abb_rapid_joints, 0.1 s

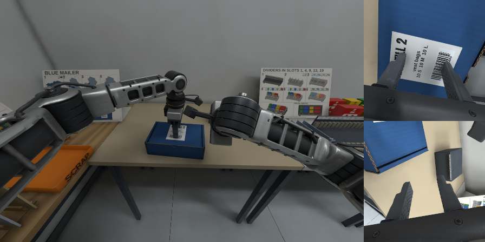R joints 69 27 -62 127 30 -111 -15, 470 -92 159, 77 -5 -64, 64 -5 77, 40. L joints 93 12 -89 65 90 -91 -41, 538 43 82, 3 0 -100, -100 8 -3, 57. Torso joints 270. Base. Camera 128 4 402, 83 4 -55, 5 -100 0
T_ROB_R: MoveAbsJ [68.7,27.5,-62.3,126.8,29.8,-111.0,-15.2], vmax, fine, tool0;
T_ROB_R: g_MoveTo 39.5;
T_ROB_L: MoveAbsJ [92.7,11.9,-89.1,65.4,90.4,-91.1,-40.9], vmax, fine, tool0;
T_ROB_L: g_MoveTo 57.4;
Set_torso [269.7];
Set_base [0.0,0.0,0.0];

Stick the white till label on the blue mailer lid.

T_ROB_R: MoveAbsJ [68.6,27.3,-62.5,126.9,29.6,-111.2,-15.0], vmax, fine, tool0;
T_ROB_L: MoveAbsJ [95.0,12.8,-87.5,65.7,91.8,-94.1,-41.4], vmax, fine, tool0;
T_ROB_L: g_MoveTo 57.7;
